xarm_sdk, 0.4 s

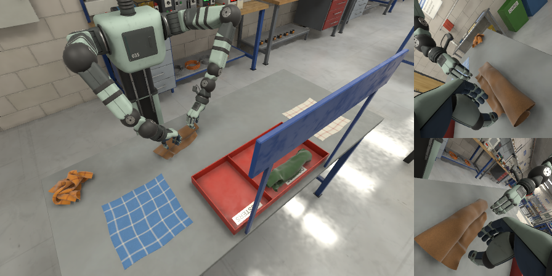R 467 -80 71, 0 -1 -100, -26 96 0, 30, tips 12 18 104, 18 60 105, 4 61 105, -11 62 103. L 410 80 72, 0 -1 -100, -27 96 -1, 30, tips 13 -18 104, 18 -60 105, 3 -61 105, -10 -61 102. Base. Camera 1086 -309 770, -57 40 -72, 58 82 -1
right.set_servo_cartesian([467.3, -80.0, 70.7, -179.7, -0.3, -164.6])
right.set_gripper_position(318)
right.move_thumb(12.5, 18.0, 104.3)
right.move_index(17.8, 60.1, 104.9)
right.move_middle(3.5, 61.4, 105.1)
right.move_ring(-10.5, 61.7, 102.6)
left.set_servo_cartesian([410.2, 80.3, 71.7, -179.5, -0.1, -164.6])
left.set_gripper_position(312)
left.move_thumb(13.1, -18.3, 104.5)
left.move_index(17.5, -60.4, 105.1)
left.move_middle(3.4, -60.5, 105.4)
left.move_ring(-10.5, -61.2, 102.4)
base.move(0.0, 0.0, 0.0)

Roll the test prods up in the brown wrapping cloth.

right.set_servo_cartesian([466.8, -80.6, 61.1, -179.9, 0.1, -165.1])
right.set_gripper_position(317)
right.move_thumb(12.3, 17.9, 104.6)
right.move_index(17.7, 60.5, 105.2)
right.move_middle(3.5, 60.4, 104.9)
right.move_ring(-10.6, 62.2, 102.6)
left.set_servo_cartesian([417.2, 69.1, 62.1, -179.5, -0.1, -163.6])
left.set_gripper_position(315)
left.move_thumb(13.0, -18.7, 104.1)
left.move_index(17.5, -59.7, 105.1)
left.move_middle(3.4, -60.8, 105.4)
